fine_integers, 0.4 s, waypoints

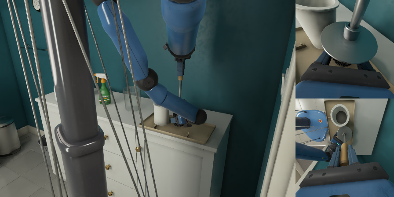R 487 269 309, 0 0 -100, 78 62 0, 23. L 488 270 36, 17 86 -48, 98 -20 0, 71. Base. Camera -231 -589 604, 48 80 -37, 85 -52 -2
48729,26942,30914,13641,28258,2,2345,48761,27001,3601,-17469,-14301,-10331,7111,0,0,0

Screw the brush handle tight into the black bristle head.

48789,26966,30922,22038,22369,8,3345,48769,27068,3594,-17419,-14322,-10375,6117,-1,-45,-6
